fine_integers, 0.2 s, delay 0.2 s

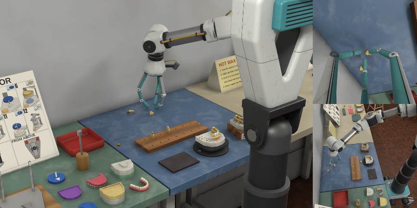R 734 -144 37, 12 0 -99, -54 84 -7, 27, tips 0 -20 199, 18 10 200, -17 10 199. Base. Camera -753 878 869, 74 -52 -42, -58 -82 -1
73375,-14414,3680,-8640,29020,-547,2744,0,-1972,19916,1799,1029,19953,-1723,999,19936,0,0,0

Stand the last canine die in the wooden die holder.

73336,-14276,2551,-8247,29130,-406,2722,0,-1913,19951,1795,1034,19939,-1737,995,19930,4,-13,-2
